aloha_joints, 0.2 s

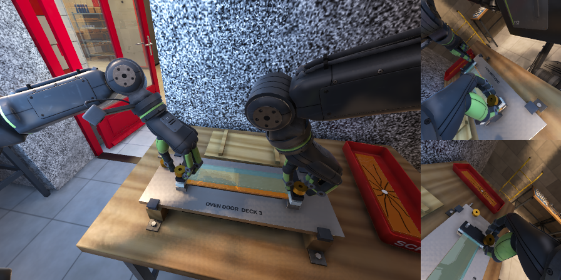R joints 141 14 -122 110 121 -99 158, 374 -128 132, 0 1 -100, 9 -100 -1, 23, tips 14 28 124, 24 66 126, 5 67 125, -10 43 56, -22 41 51. L joints 106 54 -87 108 130 -77 -45, 373 141 131, -1 1 -100, 20 98 1, 24, tips 15 -27 124, 23 -66 125, 5 -67 125, -10 -43 56, -22 -42 51. Torso joints 296. Base. Camera 108 17 430, 79 15 -60, 18 -98 0
[1.849, 0.940, -1.511, 1.891, 2.277, -1.341, -0.791, 0.25, 0.015, -0.027, 0.124, 0.023, -0.066, 0.125, 0.005, -0.067, 0.125, -0.010, -0.043, 0.056, -0.022, -0.042, 0.051, 2.460, 0.246, -2.129, 1.923, 2.109, -1.721, 2.753, 0.24, 0.014, 0.028, 0.124, 0.024, 0.066, 0.126, 0.005, 0.067, 0.125, -0.010, 0.043, 0.056, -0.022, 0.041, 0.051, 0.296, 0.000, 0.000, 0.000]

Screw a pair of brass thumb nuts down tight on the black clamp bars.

[1.943, 1.046, -1.576, 2.074, 2.061, -1.144, -0.276, 0.29, 0.015, -0.025, 0.124, 0.024, -0.067, 0.125, 0.005, -0.068, 0.125, -0.010, -0.043, 0.056, -0.021, -0.041, 0.051, 2.485, 0.351, -2.066, 2.102, 1.885, -1.619, 2.457, 0.30, 0.014, 0.025, 0.124, 0.024, 0.069, 0.126, 0.005, 0.068, 0.125, -0.010, 0.042, 0.056, -0.021, 0.041, 0.052, 0.296, 0.000, 0.000, 0.000]
